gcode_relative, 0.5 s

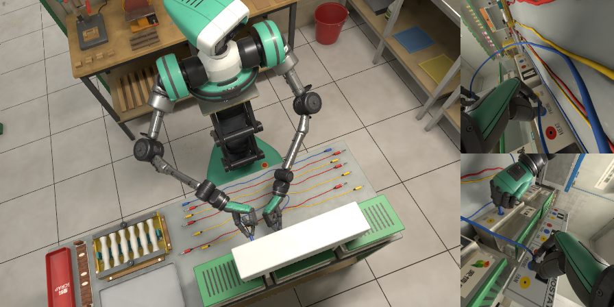R 663 -130 240, 91 -3 -41, 0 100 -7, 0, tips 15 36 124, 16 54 125, 6 44 70, -10 40 62, -21 39 56. L 642 -11 50, 92 3 -40, -1 100 6, 0, tips 15 -40 125, 17 -57 126, 6 -44 71, -10 -40 63, -21 -40 56. Base. Camera 927 -149 1370, -46 4 -88, 33 94 -12

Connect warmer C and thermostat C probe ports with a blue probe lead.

T1 G91 G1 X13.9 Y-0.9 Z-0.1
T1 M100 (middle) 0.1 0.1 -4.4
T1 M100 (ring) 0.1 0.9 -2.3
T1 M100 (little) -0.4 1.3 -3.0
T2 G91 G1 X13.5 Y1.5 Z1.0
T2 M100 (middle) 0.0 0.0 -3.9
T2 M100 (ring) 0.1 0.2 -2.5
T2 M100 (little) -0.8 -0.2 -3.1
M100 (base) -0.5 0.0 0.0
